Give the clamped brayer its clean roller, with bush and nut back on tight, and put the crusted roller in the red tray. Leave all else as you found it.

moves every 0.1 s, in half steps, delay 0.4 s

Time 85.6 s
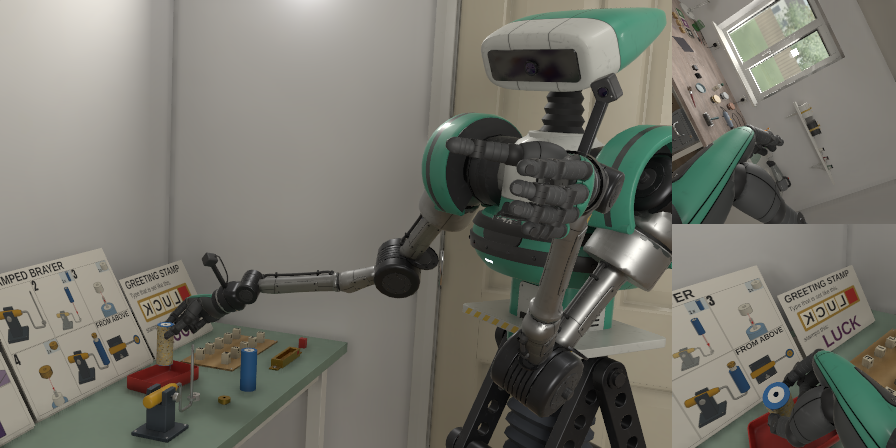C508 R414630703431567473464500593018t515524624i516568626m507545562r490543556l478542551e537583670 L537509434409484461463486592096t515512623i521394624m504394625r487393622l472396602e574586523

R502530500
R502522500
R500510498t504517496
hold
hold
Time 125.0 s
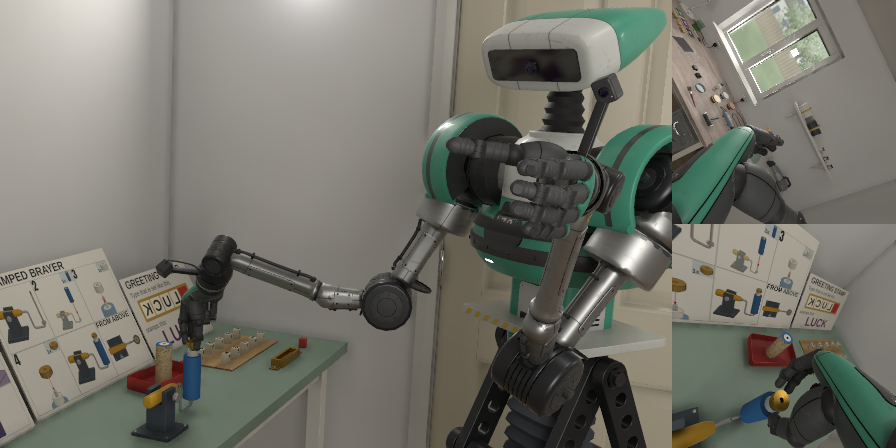C508 R435624665501600500449500586033t515523624i524570626m506571625r490541562l479540556e532592636 L537509434409484461463486592096t515512623i521394624m504394625r487393622l472396602e574586523

R500500504498398502500l501500501
R500500504498398502500
R498500504498398502500e455456548
R498498504498398502500
R498498502498398502500
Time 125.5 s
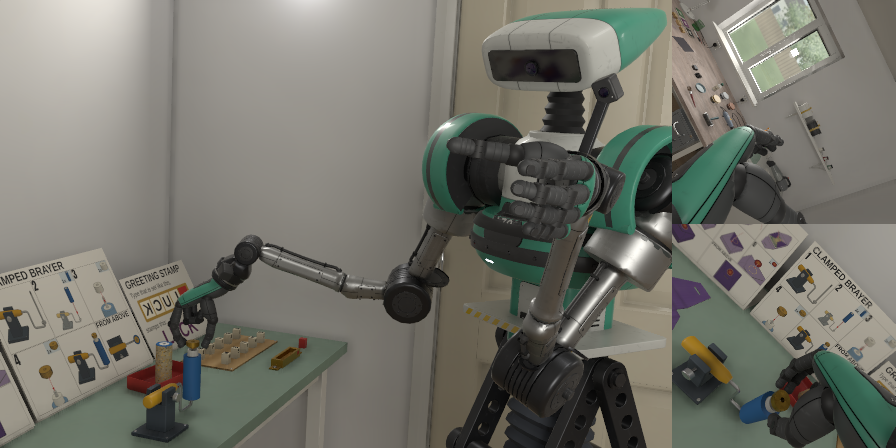C508 R435624664501600501400501506032t515523624i523570626m506571625r490541565l478539559e542591658 L537509434409484461463486592096t515512623i521394624m504394625r487393622l472396602e574586523

R498498502498398502500
R498496504498408500500
R498496504500422500500
R498496502500430500500
R500494502500452500500
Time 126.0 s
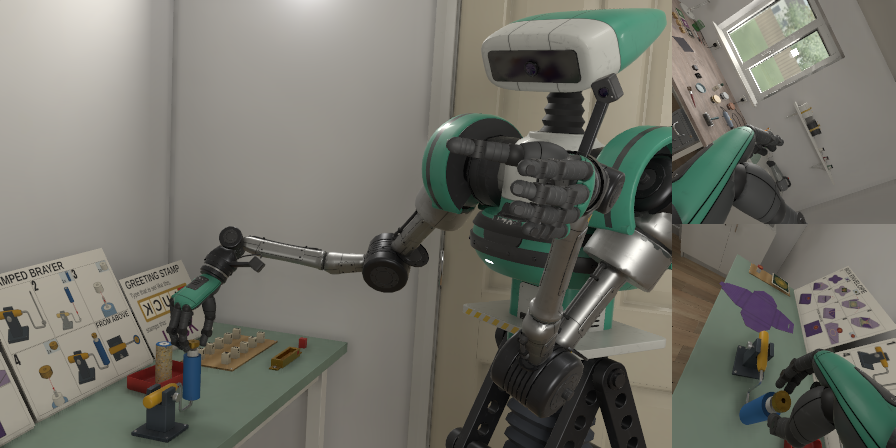C508 R435625664500600502439501421032t515523624i523570626m506570625r490541566l479539559e529579670 L537509434409484461463486592096t515512623i521394624m504394625r487393622l472396602e573586523

R502494502500480500500
hold
hold
R500498500500500500500
hold
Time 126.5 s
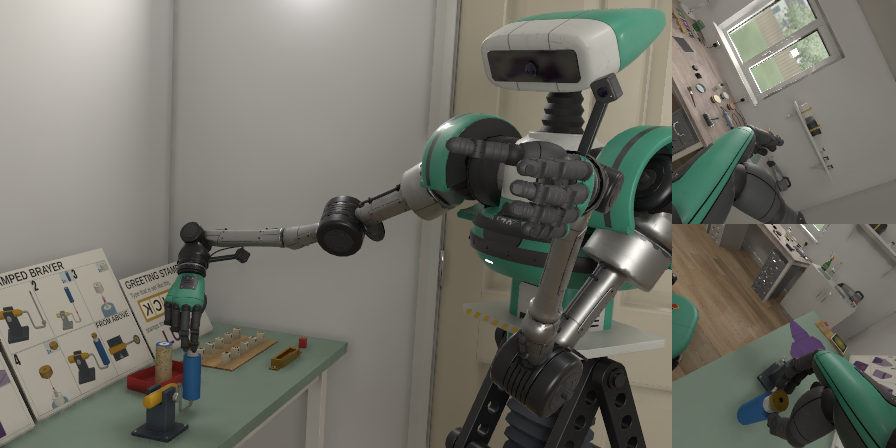C508 R435624665500600500504500400032t515523624i523570626m506570625r490541566l479539559e507561664 L537509434409485461463486592096t515512623i521394624m504394625r487393622l472396602e573586523

Rt500503500i500495500m500496500
Rt500504500i500494500m500495500
R500500500t500504500i500494500m500495500
Rt500504500i500494500m500495500
Rt500503500i500494500m500495500
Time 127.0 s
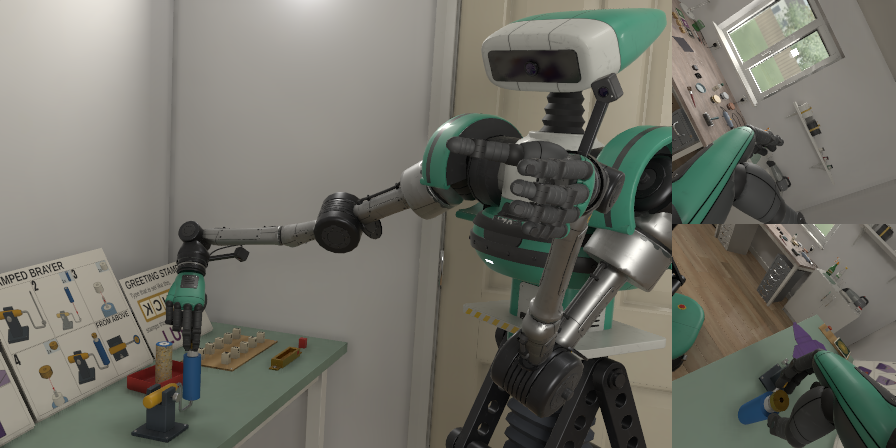C508 R435624665500600500506500400032t515523624i523570626m506570625r490541566l479539559e506560664 L537509435409484461463486592096t515512623i521394624m504394625r487393622l472396602e573586523

Rt500504500i500499499m500495500
Rt500499500m500495500
Rt500504499i500494498m500498499
Rt501510497i499490498m500496497r500500498l500500498
Rt501513497i499490498m500495497r500500497
